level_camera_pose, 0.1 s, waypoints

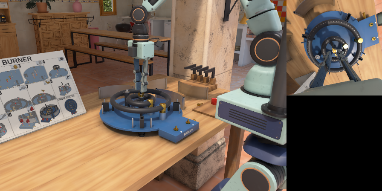R -9 316 985, 0 100 0, 63 0 -77, 24. Base. Camera 462, 0 34 94, 100 0 0
R498579496500600500563500423024 B500500500

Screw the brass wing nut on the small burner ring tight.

R498580496500600500572500430024
